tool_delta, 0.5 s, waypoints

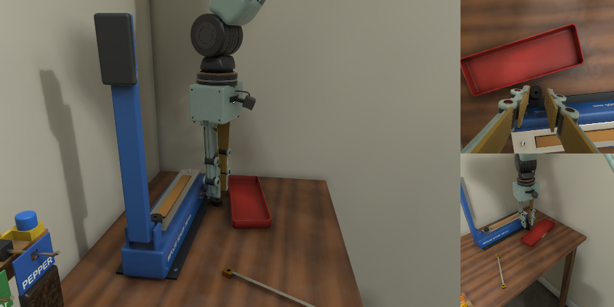R -29 341 778, 0 100 0, -37 0 -93, 32. Camera 400, 0 32 95, 100 -1 0

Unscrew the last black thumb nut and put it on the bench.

R492533457498497488503
